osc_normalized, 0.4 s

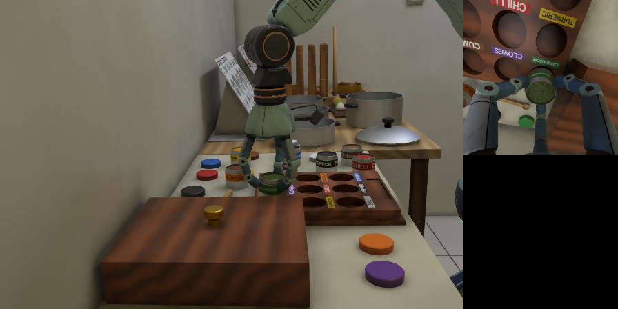R 430 212 76, 0 0 -100, 17 99 0, 47, tips 0 -32 145, 27 16 146, -27 16 146. Base. Camera 300 1046 367, 23 -93 -27, -97 -23 -6

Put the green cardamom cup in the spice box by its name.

[-0.007, 0.010, -0.132, 0.000, 0.000, 0.000, 0.55, 0.000, -0.028, 0.014, 0.033, 0.019, 0.025, -0.027, 0.014, 0.019, 0.000, 0.000, 0.000]
